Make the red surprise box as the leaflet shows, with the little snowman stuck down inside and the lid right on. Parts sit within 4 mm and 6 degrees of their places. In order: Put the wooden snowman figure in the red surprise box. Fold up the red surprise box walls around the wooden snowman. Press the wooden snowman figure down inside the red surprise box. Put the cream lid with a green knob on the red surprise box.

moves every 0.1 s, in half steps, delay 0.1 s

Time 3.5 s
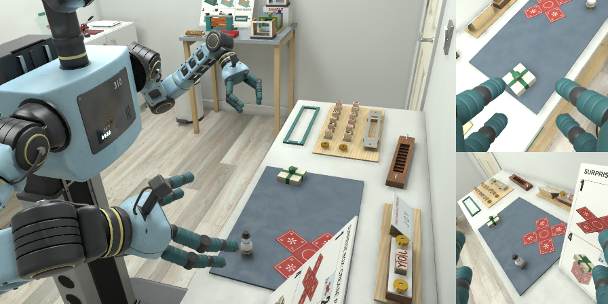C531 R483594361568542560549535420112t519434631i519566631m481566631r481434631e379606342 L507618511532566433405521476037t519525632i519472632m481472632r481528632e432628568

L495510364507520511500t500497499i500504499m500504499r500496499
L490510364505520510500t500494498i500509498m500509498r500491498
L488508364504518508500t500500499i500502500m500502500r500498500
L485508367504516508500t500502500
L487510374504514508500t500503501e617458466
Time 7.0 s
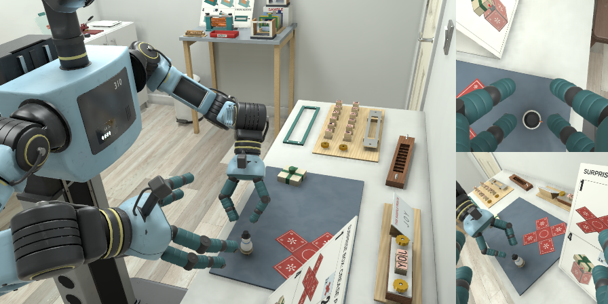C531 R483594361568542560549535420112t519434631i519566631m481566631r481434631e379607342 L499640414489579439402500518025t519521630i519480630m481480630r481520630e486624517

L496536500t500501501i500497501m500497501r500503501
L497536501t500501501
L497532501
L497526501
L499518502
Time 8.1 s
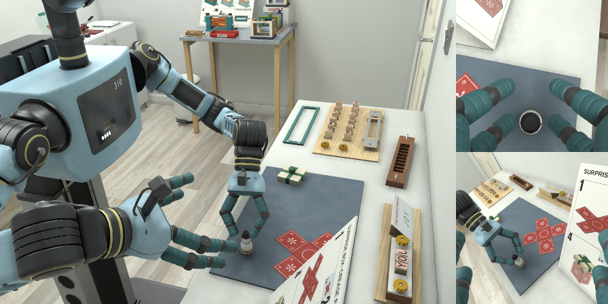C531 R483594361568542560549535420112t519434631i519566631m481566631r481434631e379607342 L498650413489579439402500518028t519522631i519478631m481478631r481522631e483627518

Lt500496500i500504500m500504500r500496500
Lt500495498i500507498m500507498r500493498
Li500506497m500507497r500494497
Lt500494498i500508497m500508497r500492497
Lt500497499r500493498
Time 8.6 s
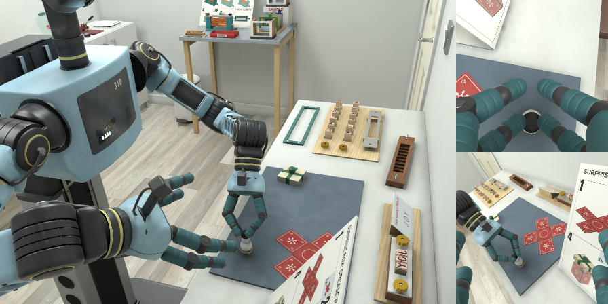C531 R483594361568542560549535420112t519434631i519566631m481566631r481434631e379607342 L498650413489579439402500518003t519510630i519490629m481487631r481513630e483627518

Li500502500
Li500501500
hold
hold
hold
hold
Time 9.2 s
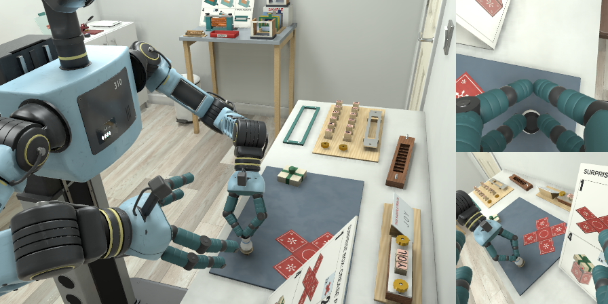C531 R483594361568542560549535420112t519434631i519566631m481566631r481434631e379607342 L498650413489579439402500518000t519508629i519493629m481487631r481512631e483627518

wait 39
R498504512499500497500t500511500i500489500m500489500r500511500 L499494502
R496514522500498496500t500507502i500490503m500490503r500510503 L502486501
R496526539498496493500t500502500i500497500m500497500r500503500 L508474501
R495540554497494490500t500503499i500498499m500498499r500502499 L519466501501500503500
R495554573497492486500t500502498i500500498m500500498r500500498 L537460499
R493566587496490482500t500503499i500498499m500498499r500502499 L556458497499498502500
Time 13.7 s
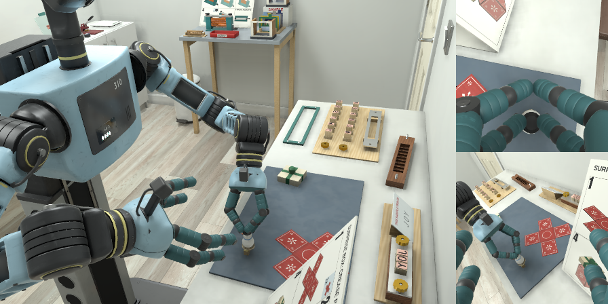C531 R482600368569539561552532421100t519442632i519558632m481558632r481442632e377614346 L500645413488579440402499518000t519508629i519493629m481487631r481512631e485625516

R494576598495488479500t500503501i500496501m500496501r500504501 L578464497498498499500
R494580604495488479500t500514502i500480502m500480502r500520502 L593474496496498499500
R494582609495488479500t500501500i500499500m500499500r500501500 L600490494
R492582608496488477500t500505500i500492500m500492500r500508500 L600506494496498499500
R492584608496488477500t500494499i500508498m500508498r500492498e476540553 L589520496
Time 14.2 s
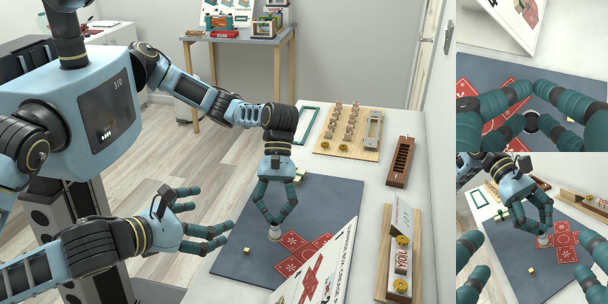C531 R481618390569530566563520425082t519450632i519548633m481549633r481452633e371628359 L520640411488578439402499517000t519508629i519493629m481487631r481512631e490617508

R492584608496488477500t500496499 L573530497
R491584605495488479500 L556536499
R493584600496488482500 L539536499
R494582585495490483500 L523532500498498499500
R495576571497492486500 L515522501
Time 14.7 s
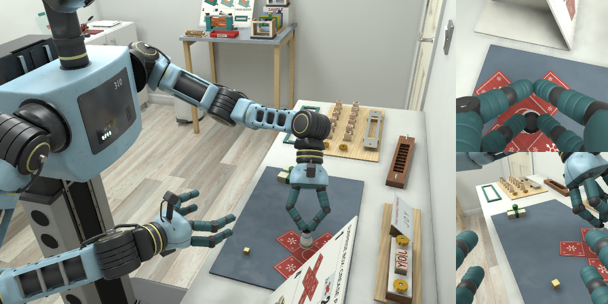C531 R480636413567520571572506430093t519445631i519554631m481554631r481446631e367636371 L534647410488577438401499517000t519508629i519493629m481487630r481512631e490614502

R495568554497494490500 L506512502
R495556537498494495500
R495540519
R497526508
R499514504
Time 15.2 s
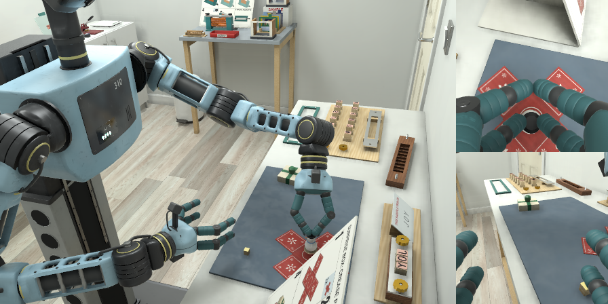C531 R480650423566517574575500434093t519445631i519555631m481555631r481445631e367639378 L535649410489577437401499516000t519508629i519493629m481487630r481512631e490614501

hold
hold
R498500499
hold
hold
hold
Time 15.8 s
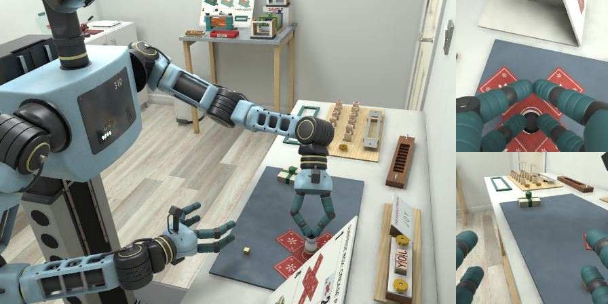C531 R480651423565517574575500434093t519445631i519555631m481555631r481445631e367639378 L535649410489577437401499516000t519508629i519493629m481487630r481512631e490614501

hold
R499498504
hold
hold
R497498501
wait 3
L498502499
L497508497
L496514494
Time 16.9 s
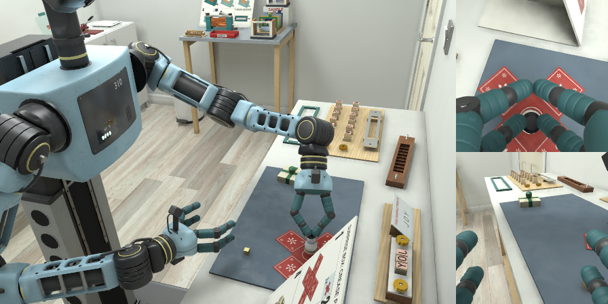C531 R480651423565518574575500434093t519445631i519555631m481555631r481445631e367639378 L535650410489577437401499516000t519508629i519493629m481487630r481512631e490614501

L497516497
L498514499
L499510502
L499506502
L497504501
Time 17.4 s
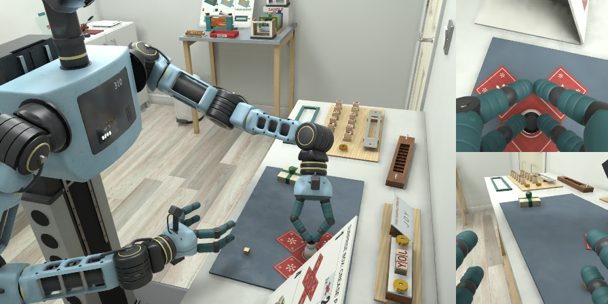C531 R480651423565518574575500434093t519445631i519555631m481555631r481445631e367639378 L535653409489577437401499516000t519508629i519493629m481487630r481512631e489615500

L497504503
L497504503
L499504502
Lm500507498
hold
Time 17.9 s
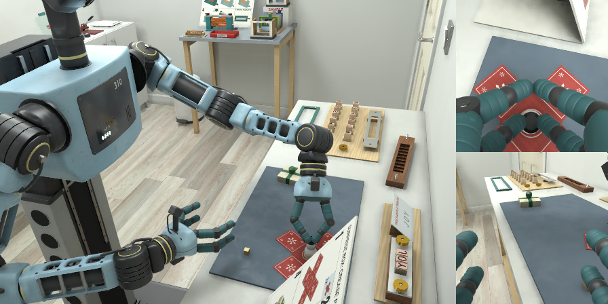C531 R480651423565517574575500434093t519445631i519555631m481555631r481445631e367639378 L535654409489577437401499516000t519508629i519493629m481487630r481512631e489615500

hold
L497496503
L497490501
L497476501
L499462502500502500500
L499446502498506499500
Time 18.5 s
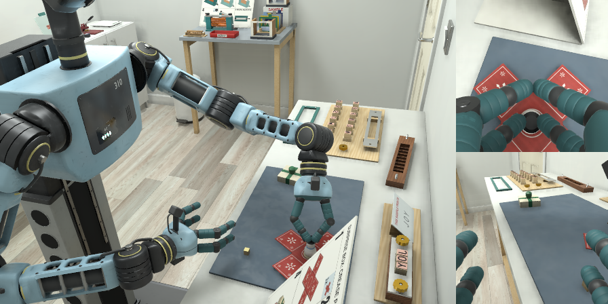C531 R480651423565518574575500434093t519445631i519555631m481555631r481445631e367639378 L535651409489577437401499516000t519508629i519493629m481487631r481512631e490614500

L499438504497510501500
L497434509495512502500
L493442519495514502500
L487458536495516502500
L481474553495518502500
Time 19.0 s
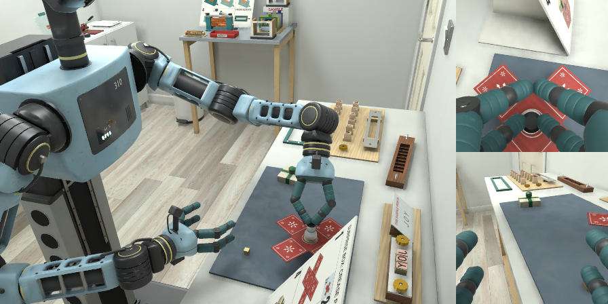C531 R480651423565517574575500434093t519445631i519555631m481555631r481445631e367639378 L535638411483575436403499524000t519508629i519493629m481487631r481512631e492610502

R502502507 L476488564494518504500
R507504511 L476494570494518504500
R518510521 L476498572494518504500
R527516531 L474498571494520504500
R534522540 L474500571494520504500
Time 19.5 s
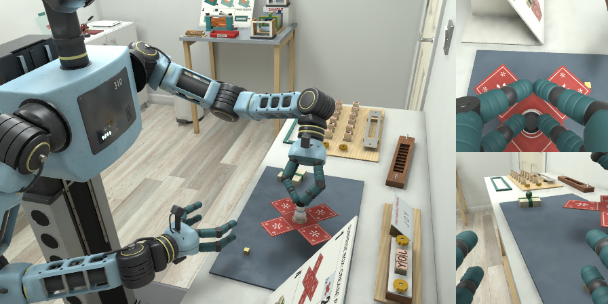C531 R483652426565517574575500434093t519445631i519555631m481555631r481445631e370641379 L529635427472572436408499538000t519508629i519493629m481487631r481512631e491616514

R540524547 L474500571494520504500
R541526549 L474500571494520504500
R543526550500502500500 L474498571494520504500
R543526550e546524536 L474498571497520503500
R543526550e548522539 L474500571497520503500e491502548
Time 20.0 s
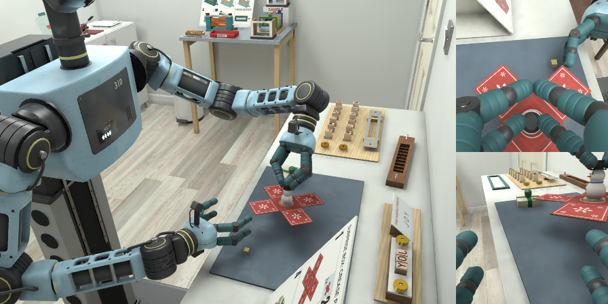C531 R491658436566517574575500433093t519445631i519555631m481555631r481445631e381647385 L524635441462568437414499550000t519508629i519493629m481487631r481512631e488619525

R543522550 L474498569494518504500
R545518551 L474500569494518504500
R545512553 L473498567494518504500
R546508553 L475500561496518505500
R546504553 L480498548497514503500
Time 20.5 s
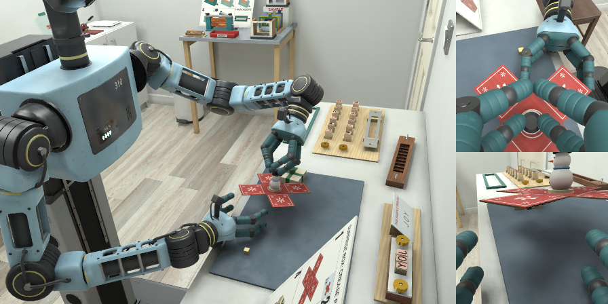C531 R502662448566517574575500433093t519445631i519555631m481555631r481445631e392650393 L518635457453565440421500562000t519508629i519493629m481487631r481512631e485620536

R546502553 L487500536499510504500
R545502551e552502538 L491500518499506502500
R541502549e549500540
R537500544
R531500537
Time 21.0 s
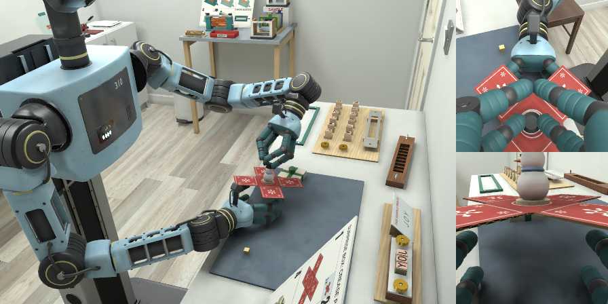C531 R513663460566517573575500433093t519445631i519555631m481555631r481445631e403650400 L516635463449563442425499566000t519508629i519493629m481487631r481512631e484620538

R523500525
R515500516
hold
R501498503
hold
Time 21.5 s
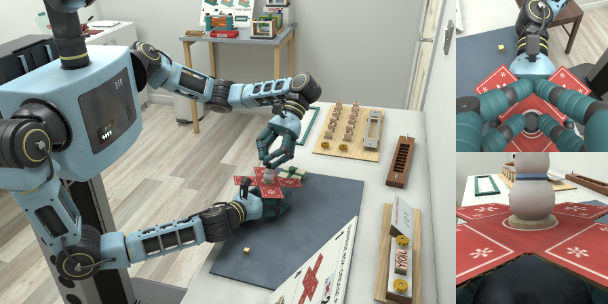C531 R517663465566517573574500433093t519445631i519555631m481555631r481445631e408650403 L516635463448563442425499566000t519508629i519493629m481487631r481512631e484620538

hold
hold
hold
R497498497 L497498497
hold
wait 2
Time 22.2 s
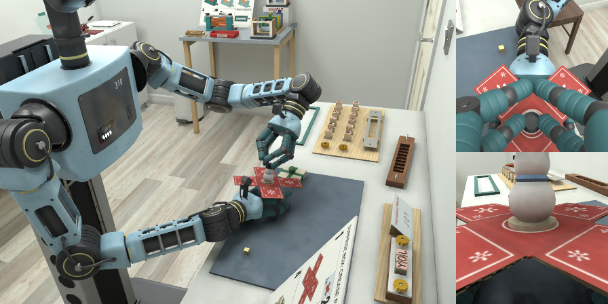C531 R517663464566517573574500433093t519445631i519555631m481555631r481445631e407650403 L516635463448563442425499566000t519508629i519493629m481487631r481512631e485620538

hold
L496504499
L494510498
L495516496
L495520496
L495522496
L495522496501500498500
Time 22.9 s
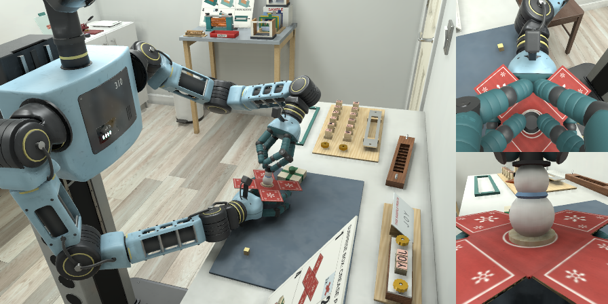C531 R517663464566517573574500433093t519445631i519555631m481555631r481445631e407650403 L516638462448563442425499566000t519508629i519493629m481487631r481512631e484621538

L493522495
L493522495
L494522493503500499500
R498496499 L494522493
L494522493503500497500
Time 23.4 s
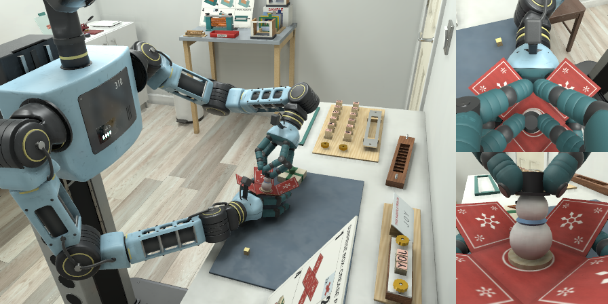C531 R517663464566517573574500433096t518444631i519556631m481555631r481445631e407650403 L515643461449564443425499566000t519508629i519493629m481487631r481512630e483623537

L491524495504500495500
Rt501502501 L489524494507500494500
Ri500498501 L490524492509500493500
L492522493510500489500
Rt500502501i500497501 L492522493510500489500
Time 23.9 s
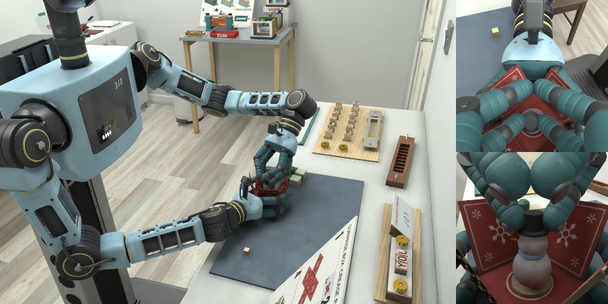C531 R517663464566517573574500433096t519444631i519557631m481555631r481445631e407650403 L514648460451569446425499566000t519508629i519493629m481487631r481512631e482624537

L494520493512500490500
L494518493512500490500
Rt500502500 L495516496
Ri500497501 L495514496504500495500
L496508499
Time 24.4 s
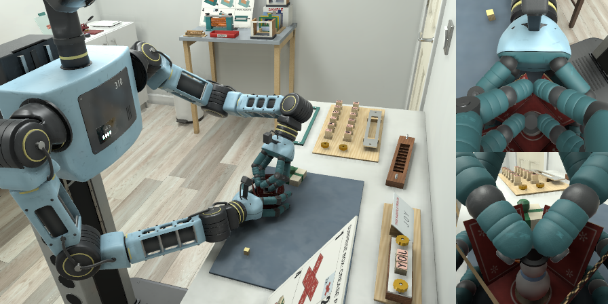C531 R517663464566517573574500433094t519445632i519556631m481555631r481445631e407650403 L513653459457576452425499566000t519508629i519493629m481487631r481512631e482624537

L496504499
Ri500498500
hold
Rt500503500i500496500m500494501r500506501
Rt500509501i500487502m500485502r500515502
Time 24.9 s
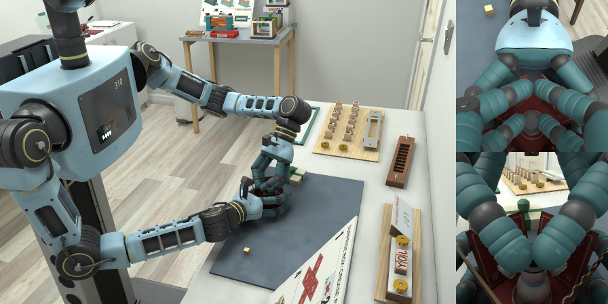C531 R517663464566517573574500433092t519446631i519554631m481554631r481446631e407650403 L513654459457577452425500566000t519508629i519493629m481487631r481512631e482624537

Rt500515501i500478501m500476501r500524501
Rt500512501i500481501m500482500r500518500
Rt500504500i500491501m500493500r500508500 L498500499
R498500499498500499500t500498500i500499501m500499500r500503500
Rt500496500i500502500m500502500r500499500
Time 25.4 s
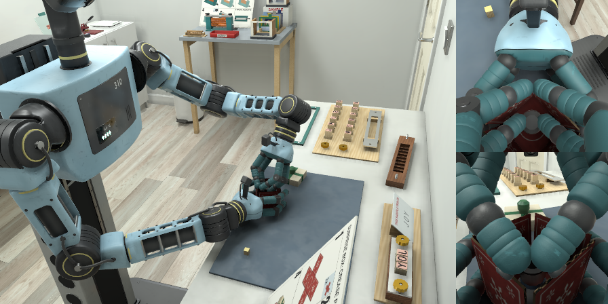C531 R517663464566517573574500433076t519454632i519546632m481544632r481455632e407650403 L513654459458577452425500566000t519508629i519493629m481488631r481512631e482624537

R498500499t500496500i500503500m500503500r500498500
Rt500496500i500503500m500504500r500497500
Ri500504500m500504500r500497500
Rt500498499i500503499m500504499r500497499
Rt500503500i500496500m500497500r500503500
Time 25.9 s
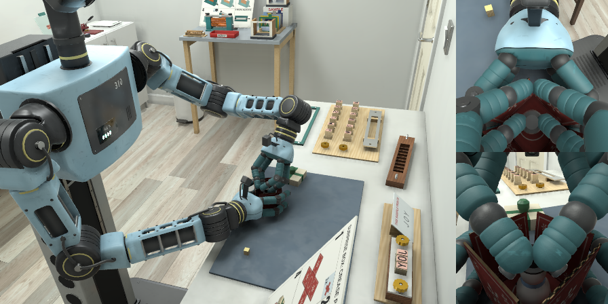C531 R517663464566517573574500433088t519448632i519552632m481549632r481451632e407650403 L513654459457577452425500566000t519508629i519493629m481488631r481512631e482624537

Rt500507500i500489500m500491500r500510500
Rt500508500i500488500m500489500r500511500
Rt500505500i500492500m500494500r500507500
Rt500501500i500497500m500498500r500503500
Rt500499500i500499500m500500499r500501500
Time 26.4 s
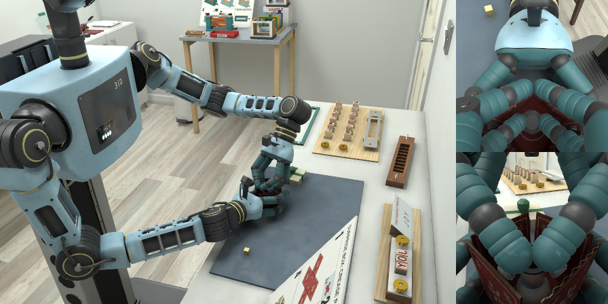C531 R517663464566518573574500433079t519453631i519548631m481545632r481454632e407650403 L513654459457577452425500566000t519508629i519493629m481488631r481512631e482624537

Rt500498500i500501500m500502500r500499500
Ri500502500m500502500r500499500 L498496499
Rt500499500m500502500r500499500 L498492499
Ri500501500m500502500r500499500 L498488499
Rt500499500 L498484499
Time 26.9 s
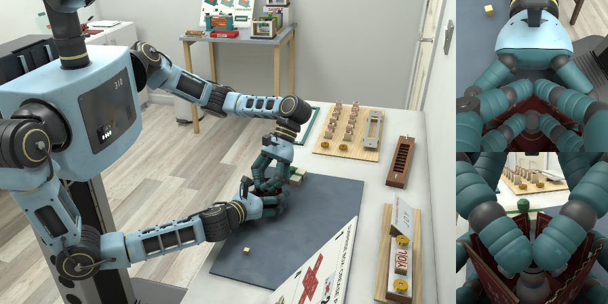C531 R517663464566518573574500433084t519450631i519551631m481548632r481452632e407650403 L513653459457577452425500566000t519508629i519493629m481488631r481512631e482624537

Rr500499500 L498486499
L498490499
Rr500499500 L498494499
hold
hold
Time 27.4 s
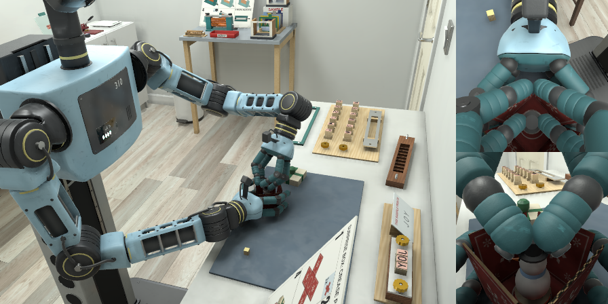C531 R517663464566518573574500433086t519449631i519551631m481549632r481451632e407650403 L513651459457577452425500566000t519508629i519493629m481488631r481512631e482623537

Ri500501500
Rm500501500
L498500499
L499506504
L500510506
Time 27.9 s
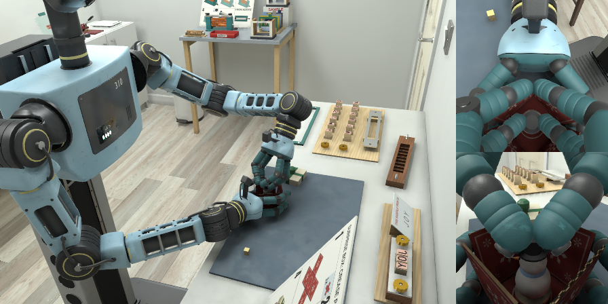C531 R517663464566518573574500433087t519449631i519552631m481549632r481451632e407650403 L513651459457577452425500566000t519508629i519493629m481488631r481512631e482623538

L499512504
L497510501
hold
Li500499500m500506498r500494498
Lt500504501i500496501m500501499r500499499
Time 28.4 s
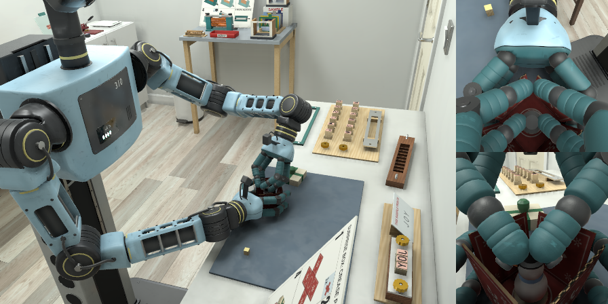C531 R517663464566518573574500433087t519449631i519552631m481549632r481451632e407650403 L513653460457577452425500566000t519508629i519493629m481487631r481513631e482624538

Lt500509502i500490502m500495500r500505500
Lt500511502i500488502m500493500r500507500
Lm500493500r500507500
hold
Lm500498500
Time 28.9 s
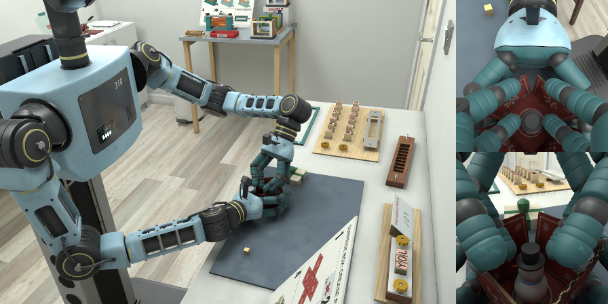C531 R517663464566518573574500433088t519449631i519552631m481549632r481451632e407650403 L513653460457577452425500566022t519519631i519481631m481480631r481519631e482624538

Lr500502500
Lr500502500
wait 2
L498492499
L498484499r500501501
L498478499
L498478499r500499500
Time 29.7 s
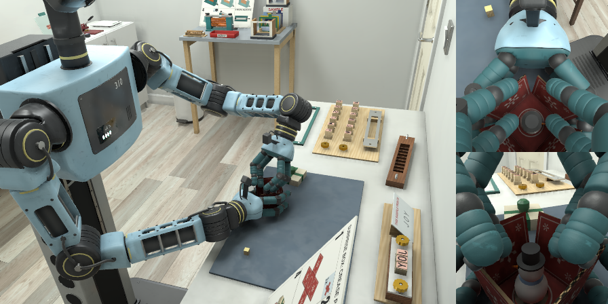C531 R517663464566518573574500433088t519449631i519553631m481549632r481451632e407650403 L513652460457577452425500566023t519520631i519480631m481480631r481521631e482623538

L498484499
hold
hold
Lt500494500i500504500m500504500r500495500
hold
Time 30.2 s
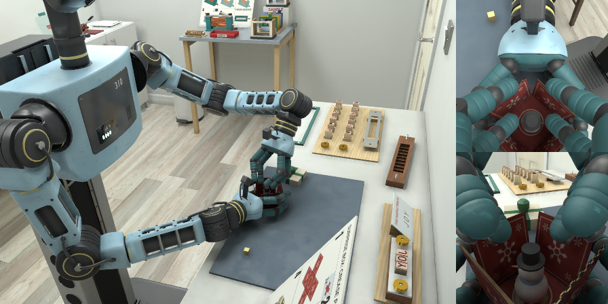C531 R517663464566518573574500433088t519449631i519553631m481549632r481451632e407650403 L514649460457577452425500566023t519519631i519480631m481480631r481520631e482623538

Lt500494499i500504500m500505500r500495500
Lt500494499i500504500m500505500r500495500
Lt500495500i500504500m500504500r500495500
Lt500496500i500504500m500504500r500495500
Lt500496500i500504500m500505500r500495500
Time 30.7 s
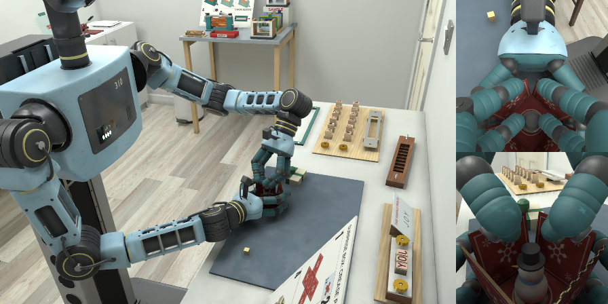C531 R517663464566518573574500433088t519449631i519553631m481549632r481451632e407650403 L513649460457577452425500566007t519510631i519486631m481487631r481513631e482623538

Lt500495500i500504500r500495500
Li500504500m500505500r500495500
Lt500497500i500504500m500505500r500495500
Li500504500m500505500
Li500505500
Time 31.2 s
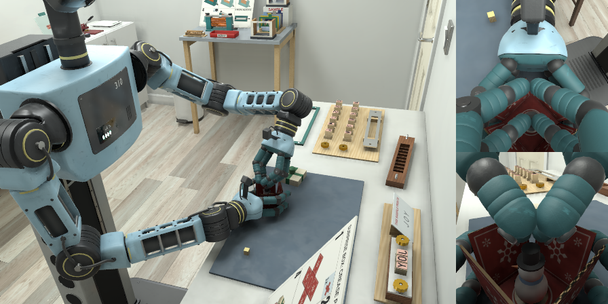C531 R517663464566518573574500433088t519449631i519553631m481549632r481451632e407650403 L513649460457577452425500566000t519505631i519491631m481492631r481507631e482623538

Lt500497499i500504498m500504498r500495498
Lt500495498i500505497m500506497r500493497
Li500505497
hold
L498500499
L496506499
L496512499
L496512499t500497499i500505498m500505498r500495498
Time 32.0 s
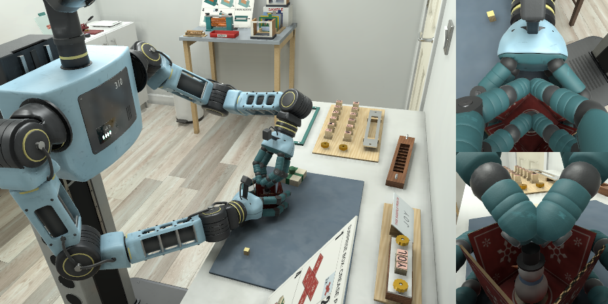C531 R517663464566518573574500433088t519449631i519553631m481549632r481451632e407650403 L513651460457577452425500566000t519504631i519492631m481494631r481506631e482623538

L498508499
L498506499m500504498
hold
L498504499t500498498r500495498
L498502499i500504498r500496498
Lm500504498
hold
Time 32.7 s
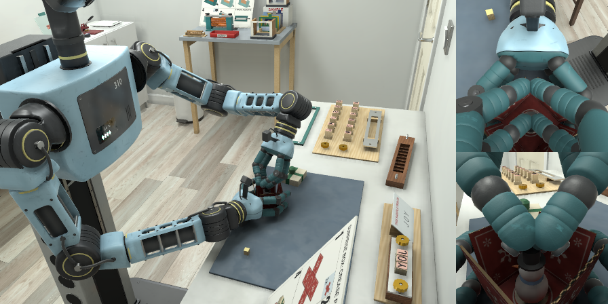C531 R517663464566518573574500433088t519449631i519553631m481549632r481451632e407650403 L513651460457577452425500566000t519505630i519492631m481493631r481506631e482623538

Lr500496498
Lm500503498
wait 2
L498496499
L498490499r500497498
L499476502
L499462502501496498500t500498499i500503498
L504448508501492498500t500504500i500498499m500497500r500503500
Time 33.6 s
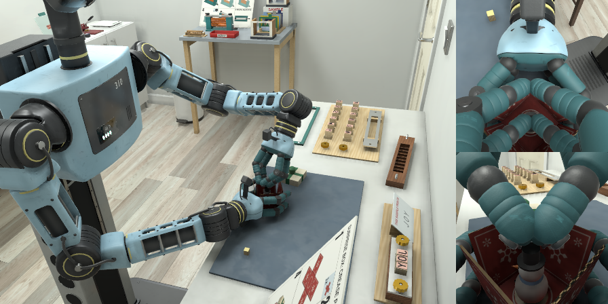C531 R517663464566518573574500433088t519449631i519553631m481549632r481451632e407650403 L514649460457577452425500566000t519505630i519492631m481493630r481506630e483622538

Rt500502501i500497501m500498500r500501500 L508440514502484501500t500515501i500487501m500486501r500514501
Rt500506500i500491501m500493500r500507500 L517444523502476501500t500519501i500481501m500480501r500521501
Ri500490501m500492500r500508500 L521454529502470501500t500518501i500483501m500482501r500519501
Rt500506500m500493500r500507500 L525472535500464500500t500511500m500489500
Rm500493500r500506500 L528486540500460500500m500496500r500505500
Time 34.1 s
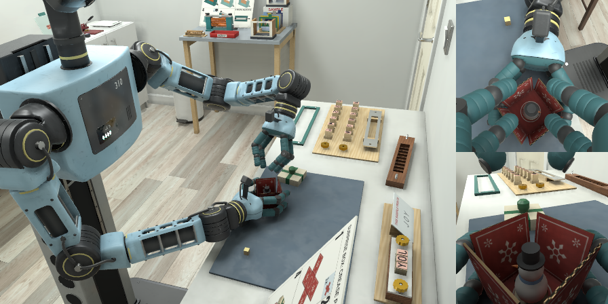C531 R517663464566518573574500433079t519453631i519548632m481546632r481454632e407650403 L517637465466578447415499553033t519525632i519475631m481475631r481525632e482619544

Rr500506500 L530496541501460498500t500501500i500499500
Ri500498500 L530498541503460499500
L530498541503458499500
L530498541503458499500i500501500m500501500r500499500
L528498540503458499500
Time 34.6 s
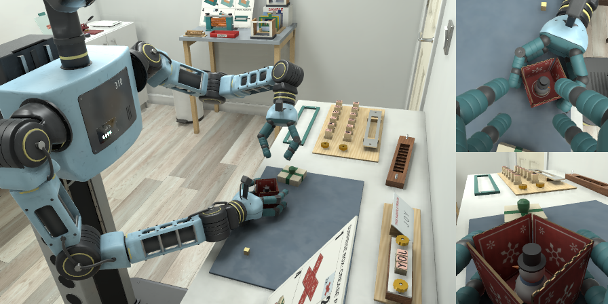C531 R517663464566518573574500433074t519455631i519544632m481545631r481456631e407650403 L525636474485578440403499523038t519527632i519473631m481473631r481528632e477618554

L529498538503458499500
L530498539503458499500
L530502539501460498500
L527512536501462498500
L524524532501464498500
